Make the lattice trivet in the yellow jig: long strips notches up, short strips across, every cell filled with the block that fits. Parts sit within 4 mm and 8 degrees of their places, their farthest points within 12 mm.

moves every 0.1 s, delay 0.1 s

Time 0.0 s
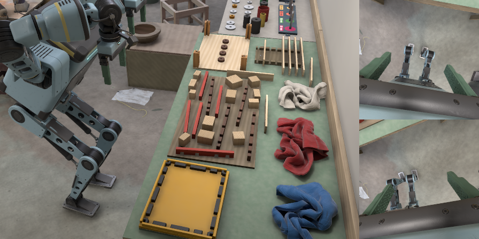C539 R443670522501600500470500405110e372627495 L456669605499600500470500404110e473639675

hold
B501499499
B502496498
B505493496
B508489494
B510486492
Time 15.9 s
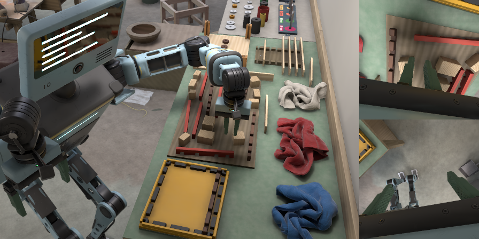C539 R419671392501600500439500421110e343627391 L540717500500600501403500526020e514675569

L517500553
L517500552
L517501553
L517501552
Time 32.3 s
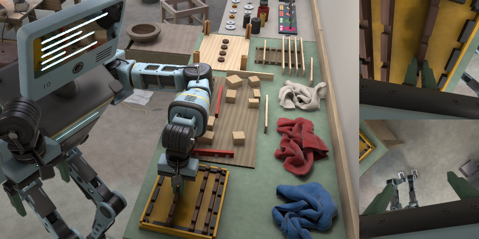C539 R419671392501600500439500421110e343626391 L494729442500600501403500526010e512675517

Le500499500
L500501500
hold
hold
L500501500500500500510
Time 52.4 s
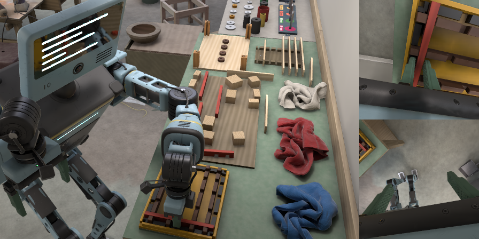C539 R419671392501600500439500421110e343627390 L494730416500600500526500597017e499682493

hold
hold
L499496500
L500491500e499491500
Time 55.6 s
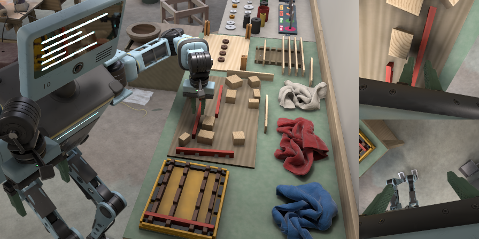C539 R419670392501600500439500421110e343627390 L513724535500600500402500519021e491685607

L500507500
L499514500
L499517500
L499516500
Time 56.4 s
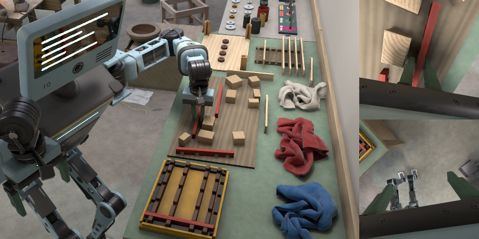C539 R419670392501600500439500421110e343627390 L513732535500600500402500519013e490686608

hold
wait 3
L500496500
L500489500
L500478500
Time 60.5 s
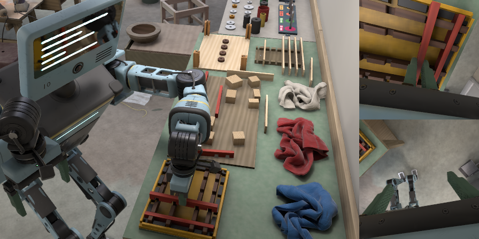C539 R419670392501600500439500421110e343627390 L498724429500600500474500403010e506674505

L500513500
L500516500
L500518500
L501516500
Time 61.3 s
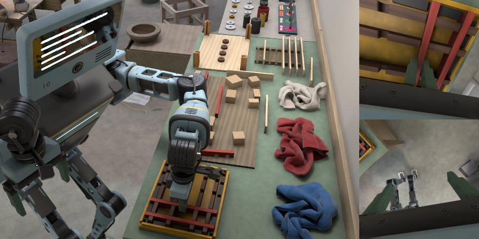C539 R419671392501600500439500421110e343627390 L498730429500600500474500403010e507678505

hold
L500500500500500501510
L500500500500500501507
hold
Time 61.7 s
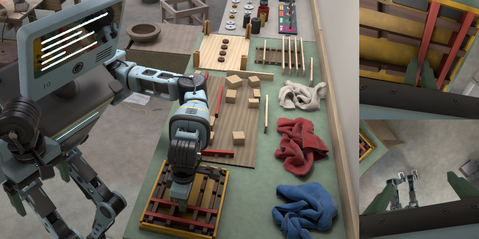C539 R419670392501600500439500421110e343627390 L498730429500600500474500403018e507678505

hold
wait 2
L500496500
L500491500
L500484500e498488499
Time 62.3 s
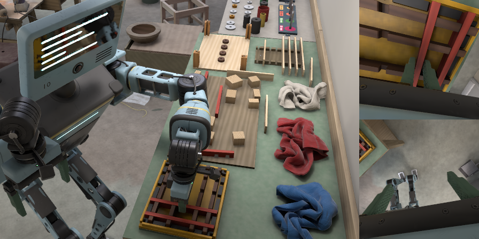C539 R419671392501600500439500421110e343627390 L498730429499600500474500403017e507678505

L500479504500499500500
L502477520500494500500
L506479538500489500506
L508486550500486500500
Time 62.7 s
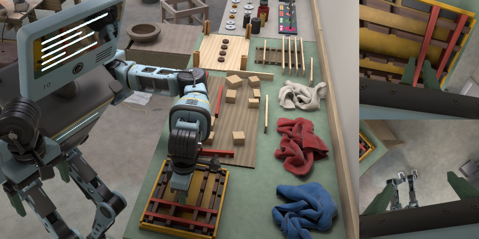C539 R419671391501600500439500421110e343627390 L498722432500600500478500403017e508673508

L508493554500485500500e517496553
L508499555500485500500e514498555
L508500556501484500500e510499554
L508500556501484501500e506500554
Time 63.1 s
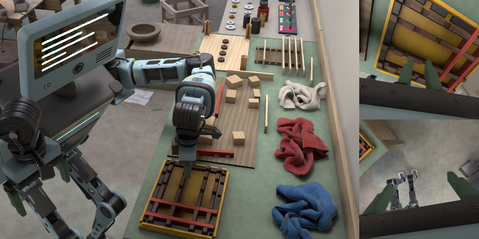C539 R419671392501600500439500421110e343627390 L502718454500600499499499400023e515671530

L509501556500485501500
L509501557500484500500
L508500555501484500500
L508500555501484500500
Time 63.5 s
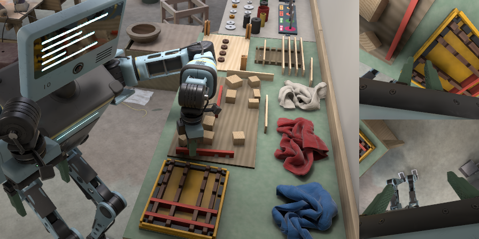C539 R419671392501600500439500421110e343627390 L506718478500600499522499403023e516672554

L508501555500485500500
L508501556500485501500
L508500557501485501500e478509553
L509500556501484500500e474509551
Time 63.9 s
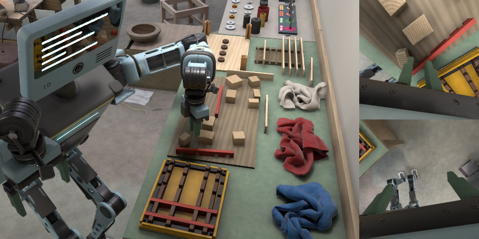C539 R419671392501600500439500421110e343627390 L509718502500600499544500410023e511676578

L508500556500484500500e470512550
L508501555500485500500
L508500555501485500500
L508500556501484500500
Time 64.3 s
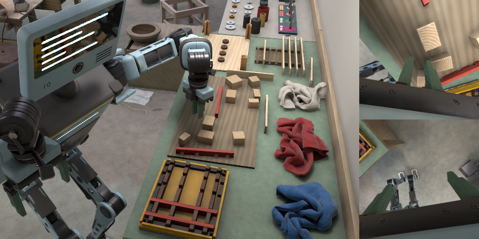C539 R419670392501600500439500421110e343627390 L512717526500600499564499423023e498681600

L508500556500484500500
L508501555500485500500
L508501555500485500500
L508501555501485500500
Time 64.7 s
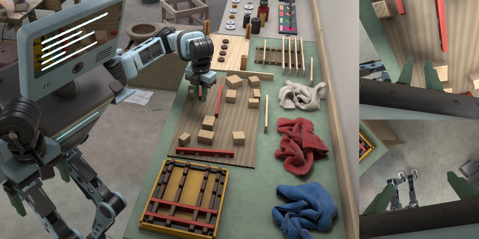C539 R419671392501600500439500421110e343627390 L516718550500600499580499440023e482688615

Re501500500 L508500555501484500500e464500518
L508501554500484500500e464491516
L508503554500485500500e464484514
L508506552500486500500e466478511
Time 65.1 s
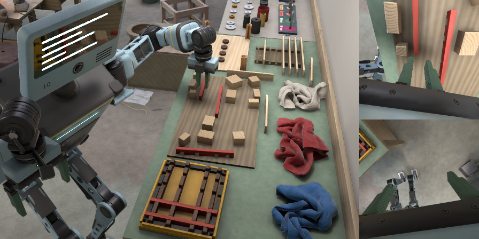C539 R419670392501600500439500421110e343627390 L520718574500600499592500460023e466688624

L507509546501487500500e474481507
L505511532501491500500e484491504
L503513518500495500500
L502509507
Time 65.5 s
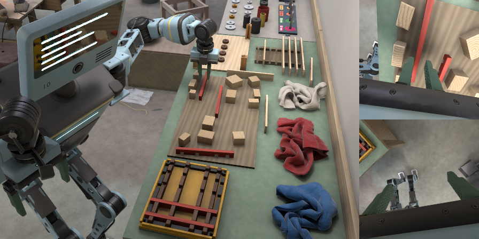C539 R419670392501600500439500421110e343627390 L522721593500600500597500478023e455681627

hold
hold
hold
L499507501
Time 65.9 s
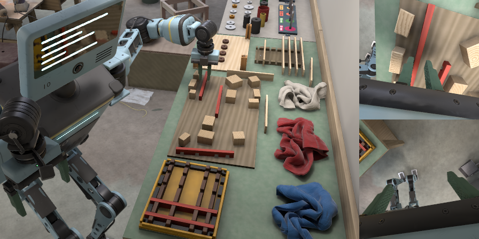C539 R419671392501600500439500421110e343627390 L523724595500600500598500479023e454681627

L498513502
L498516501
L500516500
L500512500
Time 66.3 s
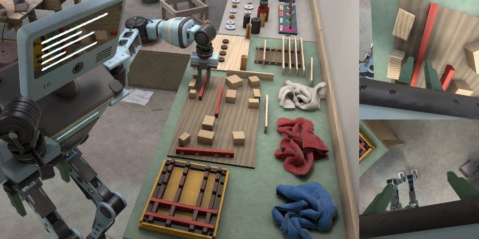C539 R419670392501600500439500421110e343627390 L522729595500600500598500479023e452681628

L500507500500500500477
L500503500
L500502500
hold
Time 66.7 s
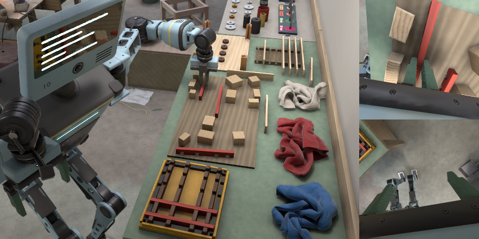C539 R419670392501600500439500421110e343627390 L522732596500600500598500479011e452681628

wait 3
L500496500
L500489500
L500479500
L500470497500501500500e505501499
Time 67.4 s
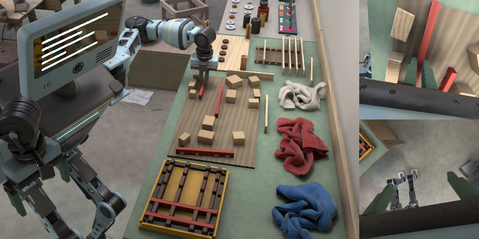C539 R419671392501600500439500421110e343627390 L522730596500600500598500479010e452681628

L497467484500505500500e510496497
L495468468500510500500e513484495
L494478454501514500500e519483493
L493489447500516500500
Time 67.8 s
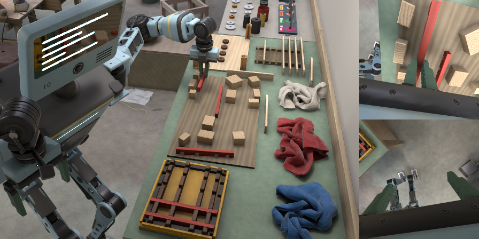C539 R419670392501600500439500421110e343627390 L521717589500600500596500472010e456678627

L493496445499517500500
L493498446500517500500
L493499445500517501500
L493500444500517500500
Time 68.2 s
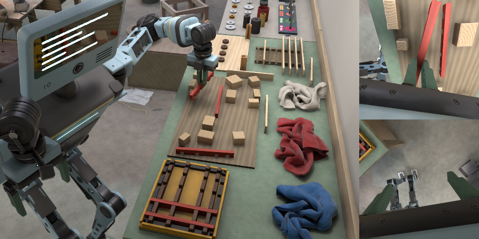C539 R419670392501600500439500421110e343627390 L518713566500600500586500449010e469677622

L493500444500517500500
L493500445499517500500
L493500445499517500500
L493500445500517500500e545514455
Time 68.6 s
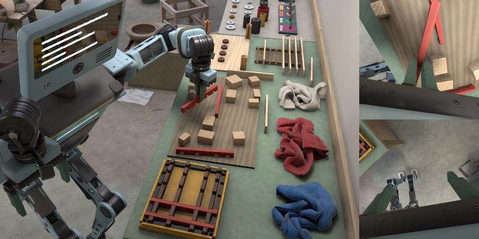C539 R419670392501600500439500421110e343627390 L515713542500600500571500429010e489684610

L493500444500517500500e541511451
L493499444500517500500e536505449
L493500445500517500500e530498448
L493499445500517500500e524489452
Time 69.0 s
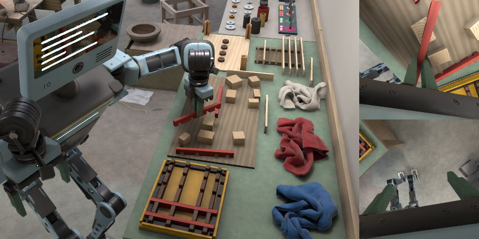C539 R419671392501600500439500421110e343627390 L512714518500600500550500414010e507689588

L493500445499517500500e518480452
L493500445499517500500e514478453
L493499445499517500500e510475452
L493500445500517500500e507481449
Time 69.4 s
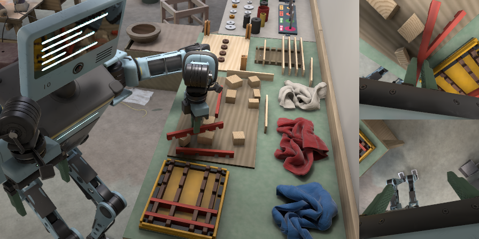C539 R419670392501600500439500421110e343627390 L509713494499600500527500404010e515681567

L493499445499517499500
L493502445499517500500
L493503445500517500500
L493504446500516500500
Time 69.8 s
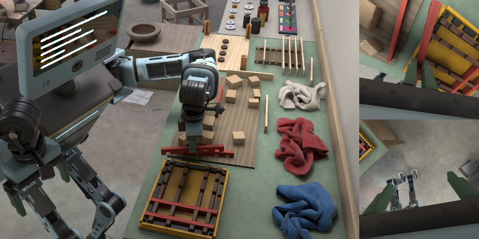C539 R419671392501600500439500421110e343626390 L505714470500600500501500400010e517676544

L493509449499515500500
L495515456499514500500
L497518471499509500500e494505474
L499517485499504500500
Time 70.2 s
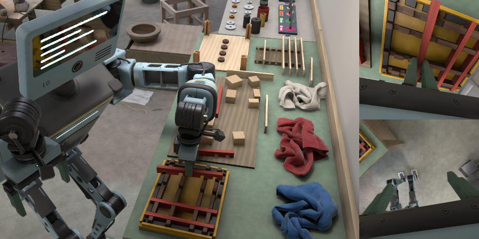C539 R419671392501600500439500421110e343626390 L503717449500600501479501402010e514678523

L500509495499502500500
hold
hold
hold
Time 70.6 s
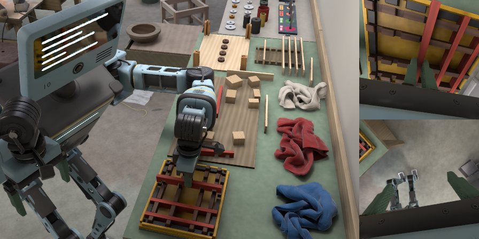C539 R419670392501600500439500421110e343627390 L502722445500600500474500403010e513679520

L500502501
L500504501501500501500
L500506501
L499507500
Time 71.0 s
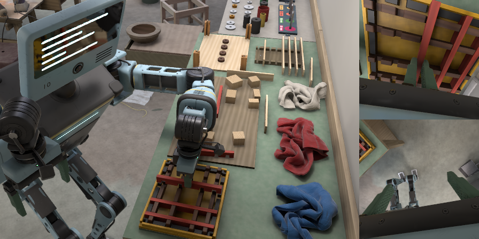C539 R419670392501600500439500421110e343627390 L502723445499600501474500403010e514680520

L500509500
L500511500
L500514500
L501517500
